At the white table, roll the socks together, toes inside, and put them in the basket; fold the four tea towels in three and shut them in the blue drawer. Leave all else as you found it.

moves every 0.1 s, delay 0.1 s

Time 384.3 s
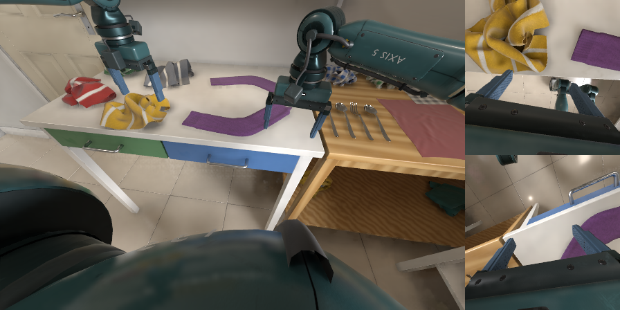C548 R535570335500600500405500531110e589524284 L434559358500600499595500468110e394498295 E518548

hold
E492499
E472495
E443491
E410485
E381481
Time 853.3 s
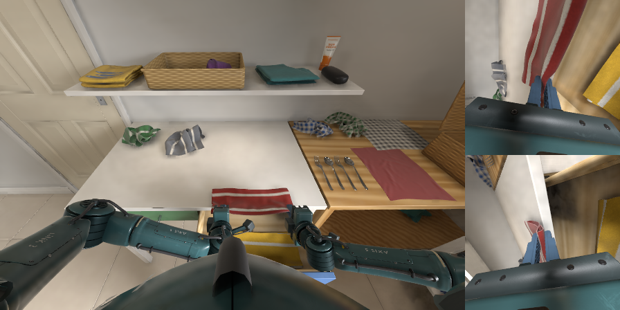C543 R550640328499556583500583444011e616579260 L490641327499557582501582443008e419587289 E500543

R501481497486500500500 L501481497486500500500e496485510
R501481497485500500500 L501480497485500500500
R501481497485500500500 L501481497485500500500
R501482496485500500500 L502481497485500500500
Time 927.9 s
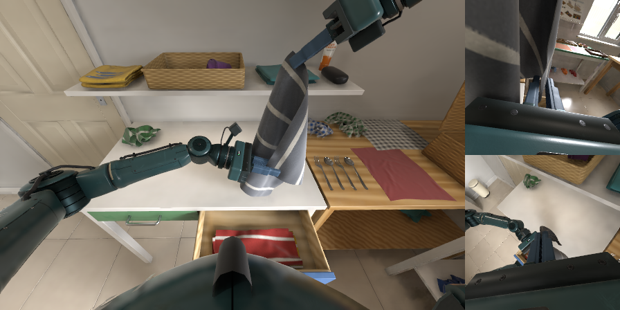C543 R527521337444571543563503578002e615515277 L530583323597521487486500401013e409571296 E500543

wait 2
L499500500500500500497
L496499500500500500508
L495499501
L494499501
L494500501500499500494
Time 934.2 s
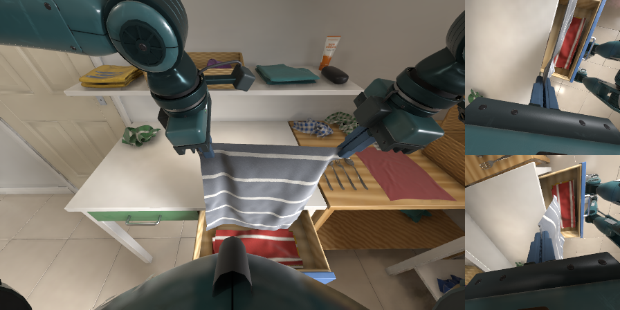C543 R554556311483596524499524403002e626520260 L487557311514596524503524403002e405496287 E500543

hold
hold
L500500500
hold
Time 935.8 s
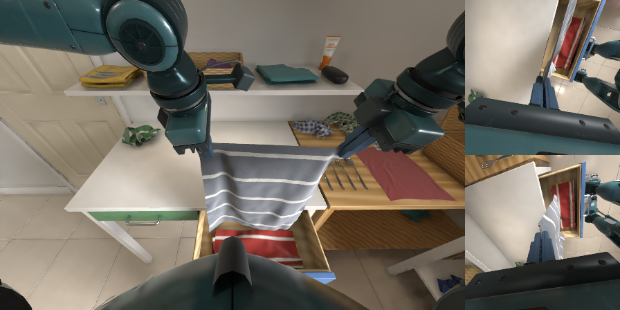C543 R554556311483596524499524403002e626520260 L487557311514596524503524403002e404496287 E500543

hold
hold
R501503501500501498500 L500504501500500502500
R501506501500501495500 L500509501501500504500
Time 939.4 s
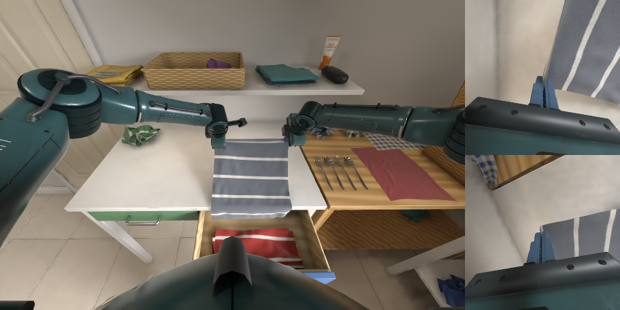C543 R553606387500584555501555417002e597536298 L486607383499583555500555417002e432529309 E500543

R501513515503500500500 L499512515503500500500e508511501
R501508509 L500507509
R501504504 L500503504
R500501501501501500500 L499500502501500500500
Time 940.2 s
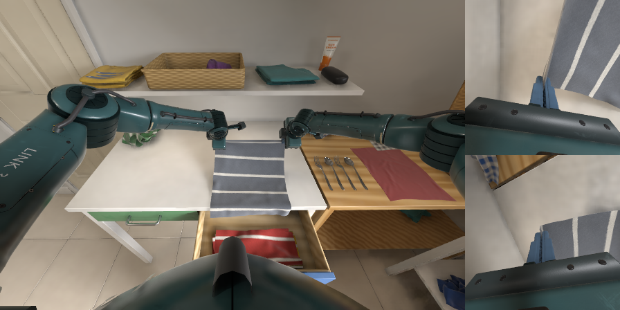C543 R553612393500581558500558419002e592541301 L486612389499581559500559419002e436534310 E500543

L500500500
hold
hold
hold
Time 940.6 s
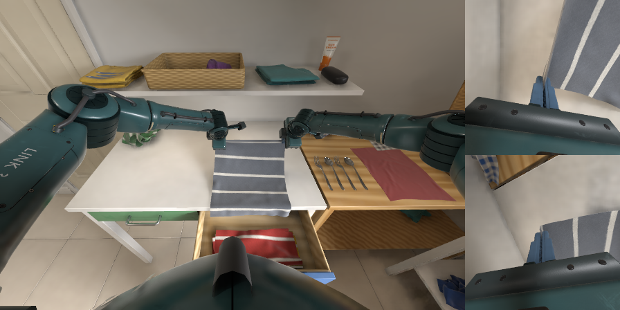C543 R553612393500581558500558419002e592541301 L486612389499581559500559419002e436534310 E500543

hold
hold
hold
hold
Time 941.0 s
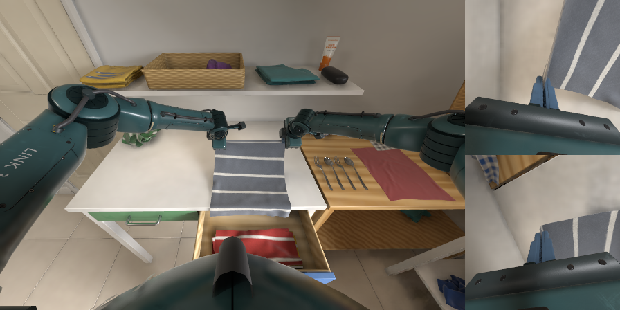C543 R553612393500581558500558419002e592541301 L486612389499581559500559419002e436534310 E500543

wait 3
R500500503501500500500 L499500502
R499500506 L499500504501500500500
R499500512502499500500 L499500509502499500500
R498501516504499500500 L498502512503499500500
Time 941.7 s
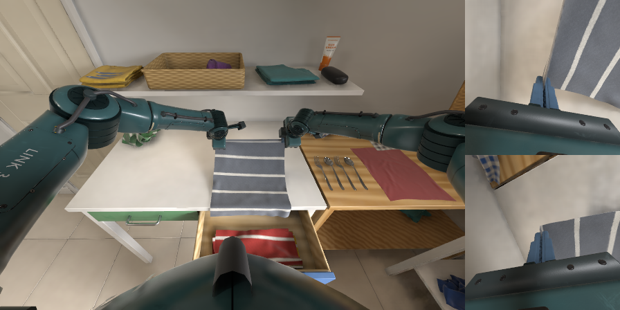C543 R553612394500581559501559419002e591541302 L486612390499580559500559420002e437535310 E500543

R498506516504500500500 L498507513504500499500
R498511515504500500500 L498512513504500500500
R499513514504500500500 L498514514504500500500
R500515513504500500500 L499515513504500500500
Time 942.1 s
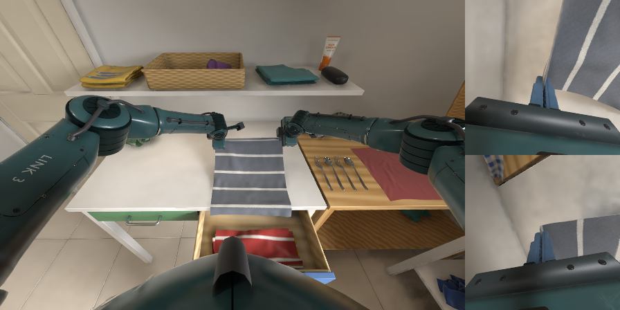C543 R552615401499577563501563423002e587545304 L485616395499578563501563422002e439539310 E500543

R499514510504500500500 L499515510504500500500e505519498
R499512504504500500500 L498513506504500500500e500517498
R499506494 L498508498
R500501485e514493495 L499504490
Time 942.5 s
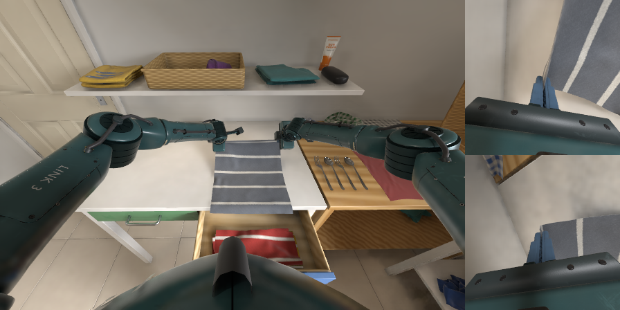C543 R552620404499574567501567426002e583550304 L485621398499574567501567426002e442546310 E500543

R500498480501500500500 L499502485501500500500
R499500479 L498502484
R499500480 L499503485
R499500480501500500500 L499503485501500500500
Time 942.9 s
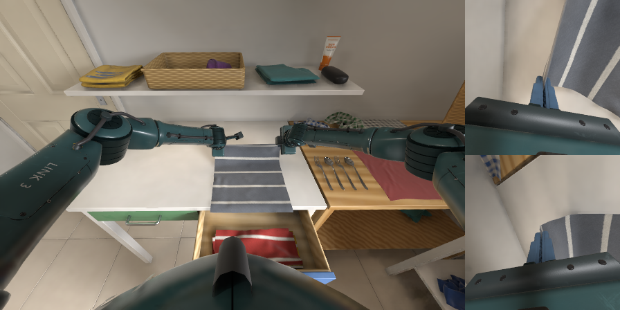C543 R551620396499573568501568427002e589547302 L484622393499574568501568427002e437545310 E500543

R499501480 L499503485
R499503480 L499504485
R500506481501500500500 L500506485501500500500
R500508481 L500507485
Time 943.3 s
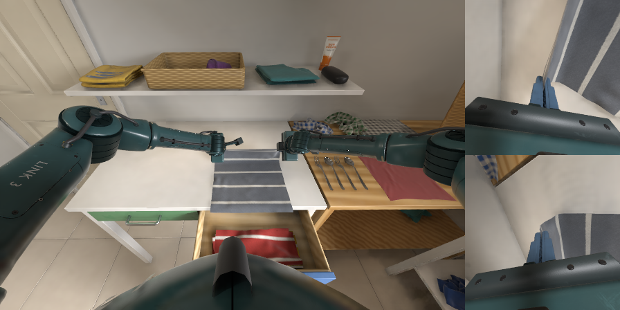C543 R551620387499573569501569427002e596547299 L484624386499573569501569427002e433543310 E500543

R500508481501500500500 L499508484501500501500e495499499
R500508481501500500500 L499507485501500501500e498499500
R499508481502500500500 L499507485502500500500
R500509481 L500507485
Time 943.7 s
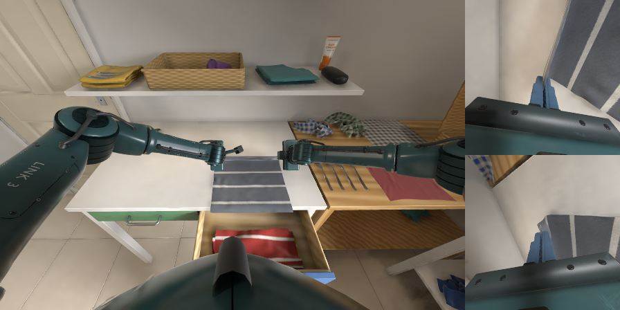C543 R551624379499572570501570429002e600549295 L484627380499571570501570429002e431544309 E500543

R500510483501500500500 L500509485501500500500e492510498
R500511484501500500500e505506495 L500510486501500500500e491515497
R500513485501500500500e504507495 L500512486501500500500e493515497
R500514485501500500500e503509495 L500511487502500500500
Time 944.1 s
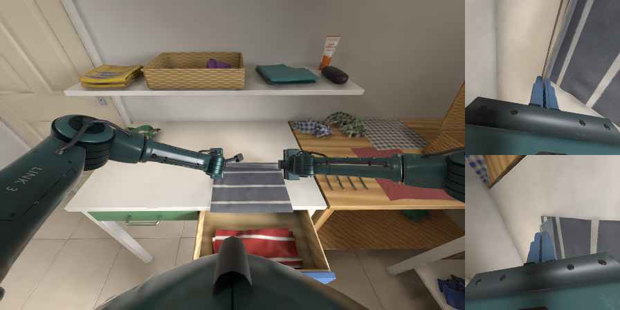C543 R551628372499570571501571430002e603552292 L484630374499570571501571430002e428547309 E500543

R501515485501500500500e504510494 L500512487
R500515485502500500500e504509494 L500512487
R500514485 L500512487501500500500
R500512487 L500510488
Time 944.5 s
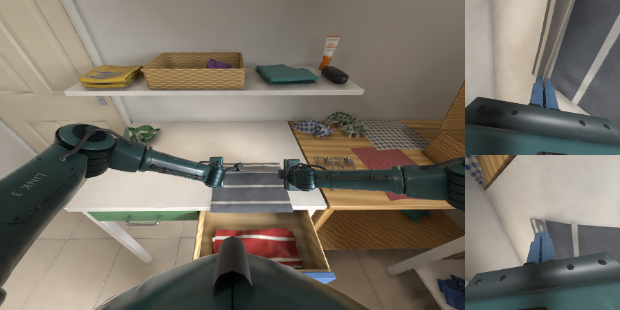C543 R551634366499569573501573431002e605556290 L484635368500569572501572431002e427551308 E500543

R500509490501500500500 L500509491501500500500
R500506494 L499505495
hold
hold
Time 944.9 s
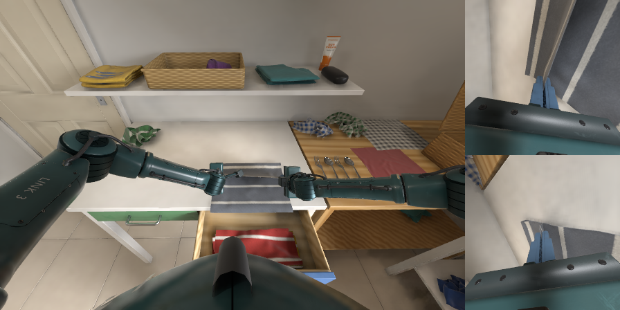C543 R551638362499568573501573432002e605559288 L484638365500568573501573432002e426554307 E500543

hold
R500500500500500500510 L500501500500500500510
hold
R500501499 L500501499
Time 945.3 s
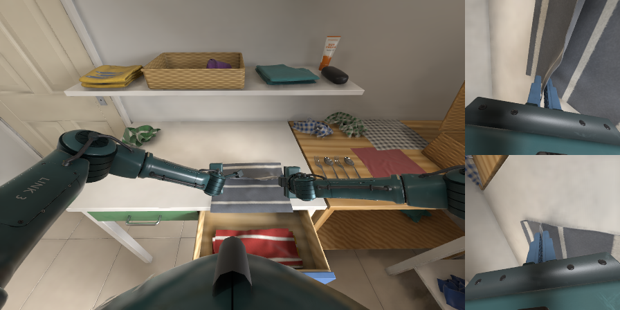C543 R551638362499568573501573432008e605559288 L484638365500568573501573432012e426554307 E500543

R500501499500500500504 L500501499500500501504
hold
R500501500 L500501499
hold
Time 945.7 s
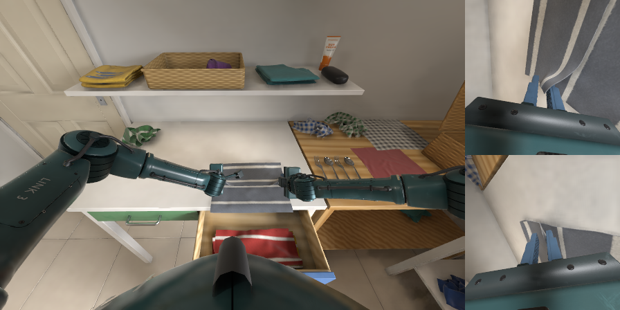C543 R551638362499568573501573432016e605559288 L484639364499568573500573432016e427555307 E500543

hold
hold
R500500497 L500500497501499500500
R499500493501501499500 L500500493
R500501487 L500501486501500499500
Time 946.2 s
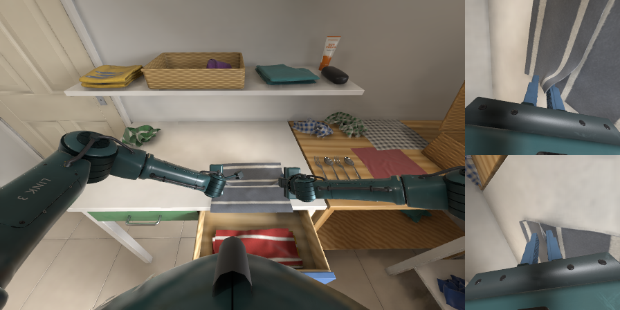C543 R551638361499568573501573432016e606559288 L484639363498568573501573432016e427555307 E500543

R500501482502500500500 L500501482502500500500
R500501479502500500500 L500501478503500500500
R499500478503500500503 L500500476503500500503e497502499
R500498479504500500500 L499499476503500500500e497501499
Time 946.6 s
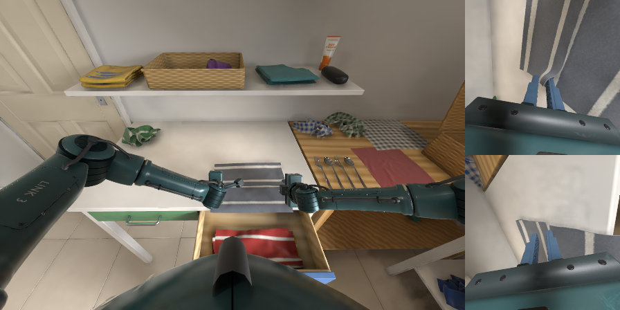C543 R551638353500566575501575434016e608561285 L484639355499566576501576434016e425556306 E500543

R500496479504500500506 L499496477505500500505
R500495479505500500500 L499495477505500500500e493509496
R500494479505500500504 L499495476505500500504e491514494
R500495478505500500500 L499495477505500500500e493513494
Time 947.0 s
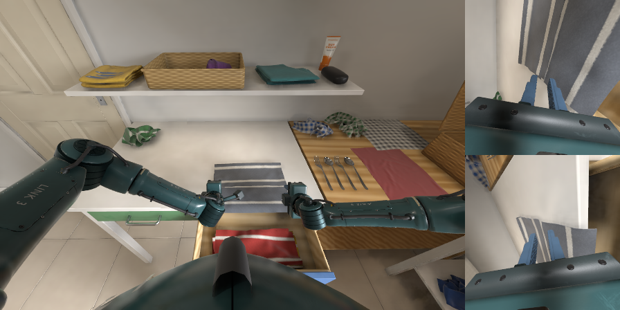C543 R551637344500561579501579439026e611563281 L483637345499561579501579439025e423558305 E500543

R500495478505500500505 L499496477505500500506
R500497478504500500500 L498497477504500501500
R500497478504500500506 L498498476504500501505
R500497478504500500500e503503494 L499498476504500500500
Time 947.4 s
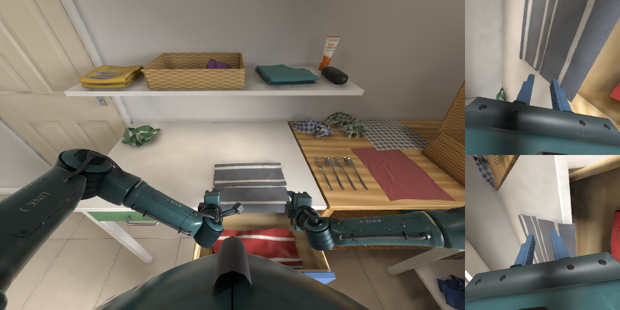C543 R551635335500556583500583444035e614565276 L482636335499555583501583445036e421563303 E500543

R500498478503500500506 L499498476503500500506
R500497479503500500500 L499498476503500500500e500513495
R500499478503500500504 L499499476503500500504e497519491
R500504478503500500500 L499504477503500500500e495524487
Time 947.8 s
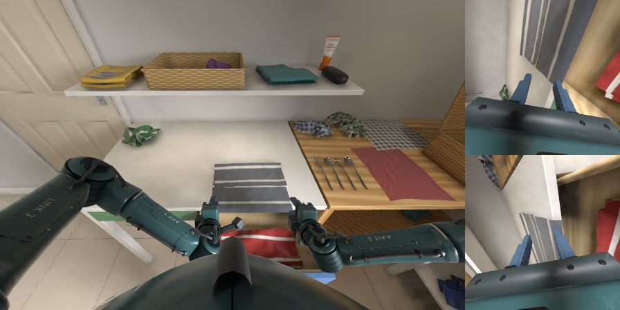C543 R551633326500552586501586448047e615566273 L482635325499551586501586449046e421567302 E500543

R500510479502500500503 L499510479502500500503e495526485
R500514481 L500514481e496526483
R500516483 L500516484e496524483
R500518491 L500518491e499518488
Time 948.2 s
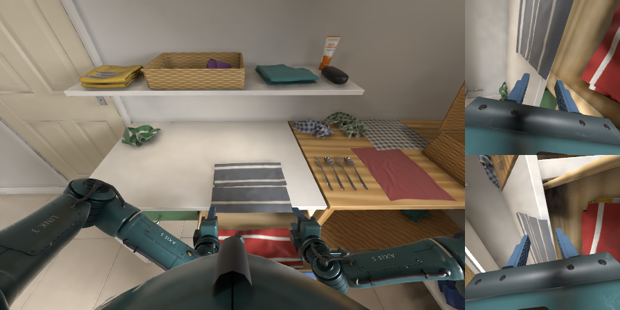C543 R551638317500550587500587450050e615570270 L482639316499550587501587451050e419578296 E500543

R500520498 L500520499
R500516503 L500516502
R500510502 L500510502
R500505500
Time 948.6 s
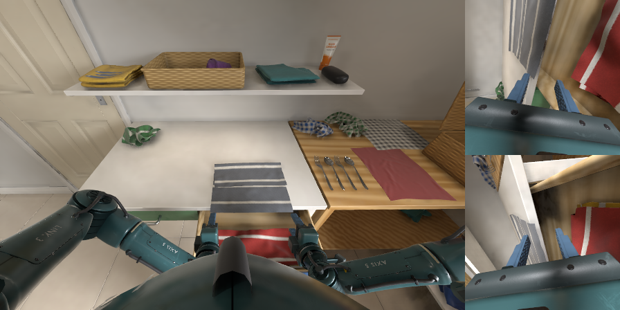C543 R551644316500549587500587451050e613574270 L482645315499549587501587451050e419583292 E500543

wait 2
L500500500
R500500501
R500500503 L500500503
R500500507 L500501506
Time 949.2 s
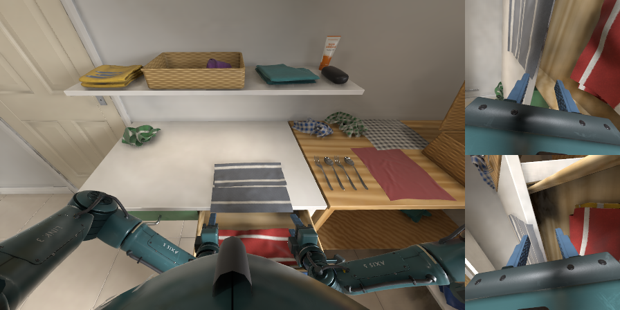C543 R551645316500550587500587450050e613574270 L482646316499549587501587451050e419584292 E500543

R500501512 L499501512499500501500
R500501517 L499501517
R500501520 L499501520
R500501521499500500500 L500501520
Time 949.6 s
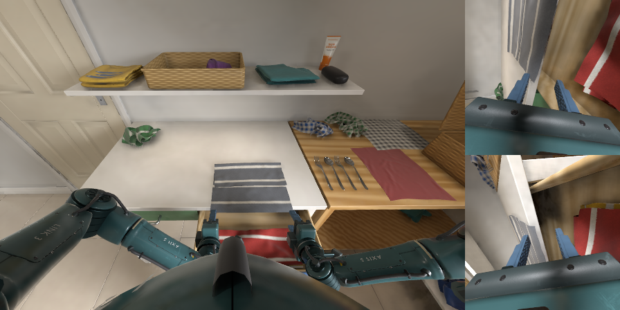C543 R551646321500550587500587450050e612574272 L482646320499550587501587450050e419582293 E500543

R500501520e496495509 L500501520e501492505
R500501518 L500501518
R500501514 L499501514
R500501508 L499501509
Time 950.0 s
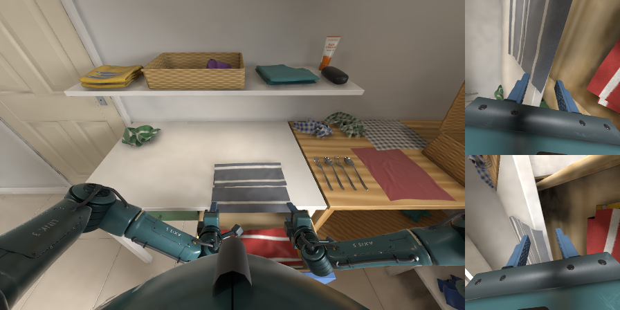C543 R551646329500550586500586450050e611573275 L482647328499550587500587450050e419580294 E500543

R500500504
hold
hold
hold
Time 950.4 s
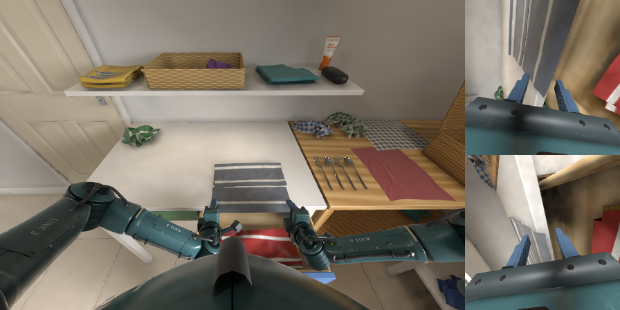C543 R551647332500550586500586450050e610573275 L481648331499550586500586450050e419579295 E500543

R500498499500499500497 L501498499500501500497
R500495499500499500493 L501496499
R500494498 L500495498500500500497
R501495498501500500493 L500495498500500500489
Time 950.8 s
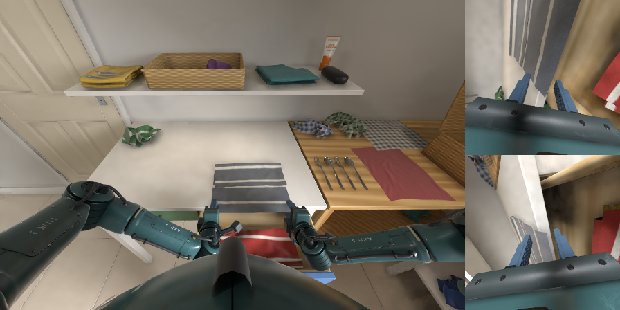C543 R551645331499550586501586450043e611572275 L482646330500550586500586450044e418579295 E500543

R501495498 L500494498
R500495497500500500491 L500494498500500500491
R500495497 L500495497
R500496498500500500486 L500496497500500500487
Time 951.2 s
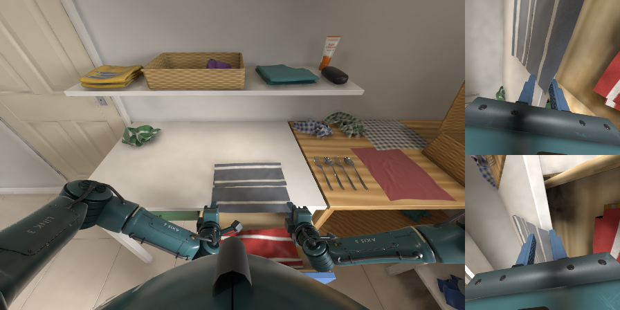C543 R551643330499550587501587450027e612571274 L482644329500550586500586450027e418578295 E500543

R500497498 L501497498
R500498497500500500482 L500499498500500500482
R500501497 L500501497
R500503497 L500503496
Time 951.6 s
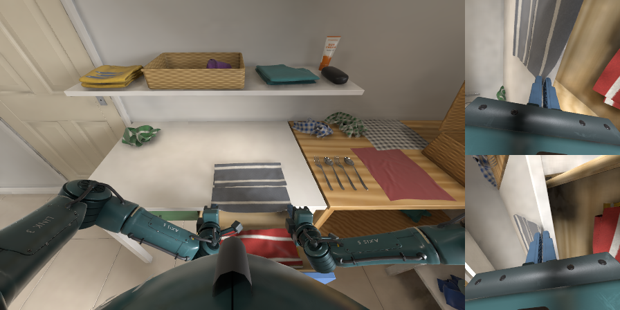C543 R551642329499550587501587450002e613571274 L482643328500550586500586450002e417578295 E500543

R500503498
hold
hold
hold
R500498497498500500500 L500500497498500500500
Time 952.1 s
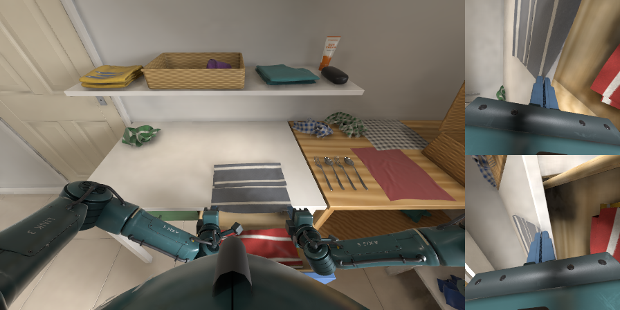C543 R551643328499550587501587450002e612571274 L482644328500550587500587450002e418579295 E500543

R500497493496500500500 L500498493496500500500
R500496488493500500500 L499497488492499500500
R500495482490501500500e506489499 L499496483490499499500e495493503
R500496479488501500500 L500496480488500499500
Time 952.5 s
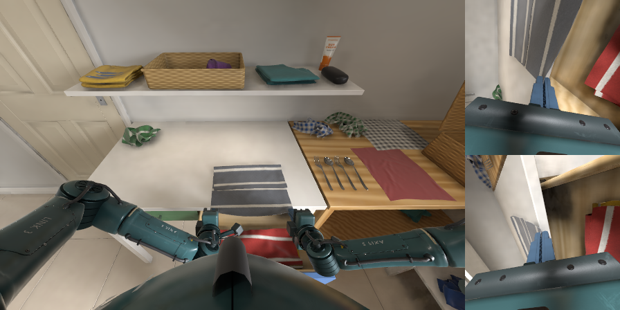C543 R551642325499556583501583444002e614570273 L481643324499557582501582443002e416578295 E500543

R500497477487500500500 L501497478487500500500
R500498476487500500500 L501497478487500500500
R500497477487500500500 L500497479488500500500
R500497477487500500500 L500497479487500500500
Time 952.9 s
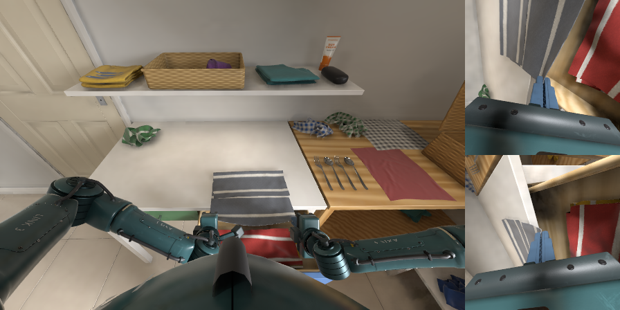C543 R551640315499570571501571430002e617565271 L482641315500571571501571429002e414576295 E500543

R500496477486500500500 L501496479486500500500
R500495478486500500500 L500495479486500500500
R500494478486500500500e504487501 L500494480486500500500
R500494478486500500500 L500494480486500500500
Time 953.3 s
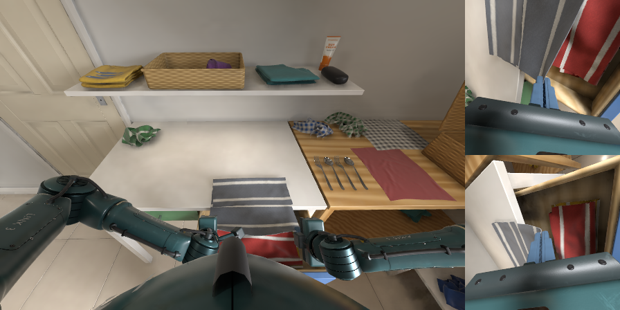C543 R551638305499583556501556417002e620561270 L482639306500583556501556417002e412574295 E500543

R500493480487500500500 L501494482487500500500
R500489490488500500500 L501490491488499500500e496490504
R500485501489500500500 L500486502489499500500e495484506
R500483509490500500500 L499484508490500500500
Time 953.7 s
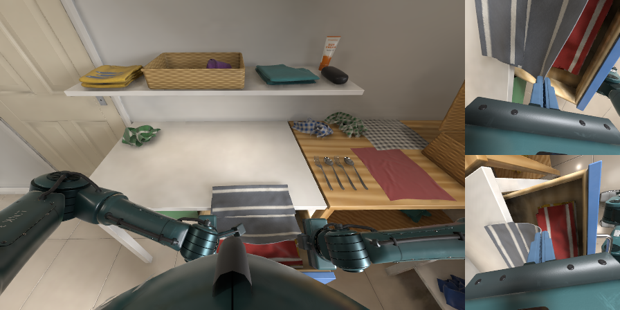C543 R551634299499592540501540408002e621556270 L482636301499592540501540408002e410572296 E500543

R500483512491501500500 L500484510491500500500
R500483512491501499500 L500484511492500500500
R500484513492500499500 L500485513492500500500
R500487516493500500500 L500488515492500499500
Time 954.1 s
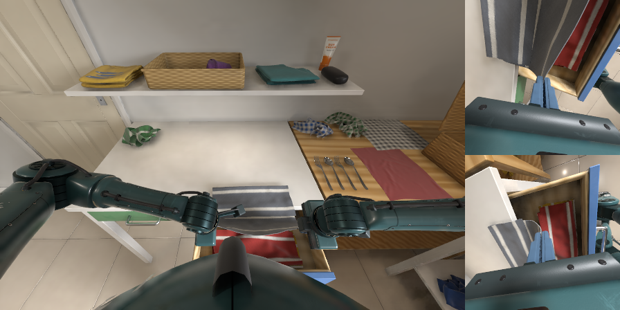C543 R551627304500596528501528404002e621550273 L482629305499596528501528404002e408565298 E500543

R500491519493500500500 L500491517493500499500
R500493521493500500500 L500493518494500500500
R500493521494500500500 L500494518494500500500
R500492520494500500500 L500494518494500500500
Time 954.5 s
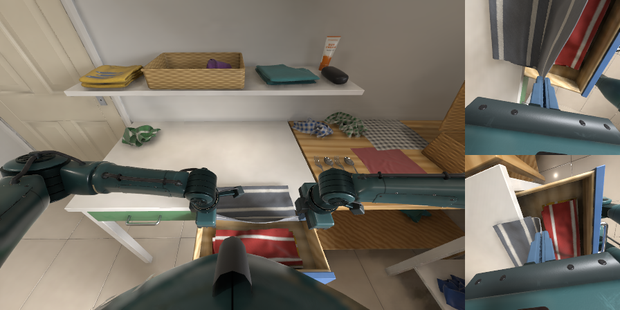C543 R552623312500598518501518402002e619546276 L482625312500598518501518402002e407561299 E500543

R500492520494500500500 L500494518494500500500
R499494521494500500500 L500495518494500500500
R500496521494500500500 L500496518494500499500
R500500521494500500500e490496513 L500500519494500499500
